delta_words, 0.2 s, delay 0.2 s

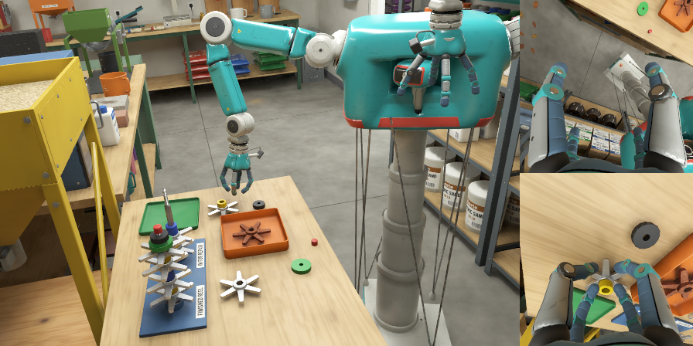R -131 683 1233, -16 98 -11, -13 -13 -98, 35, tips 0 -24 123, 24 0 123, 0 24 123, -24 0 123. L 350 292 893, 0 100 0, -98 0 17, 126, tips 0 73 123, 73 0 123, 0 -73 123, -73 0 123. Base. Camera 1597, -4 46 89, 100 8 0

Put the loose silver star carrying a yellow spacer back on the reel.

R left 2 down 11 near 1 tipaway 0 close 1t500500500i500500500m500500500r500500500 L right 0 tipaway 0 B500500500
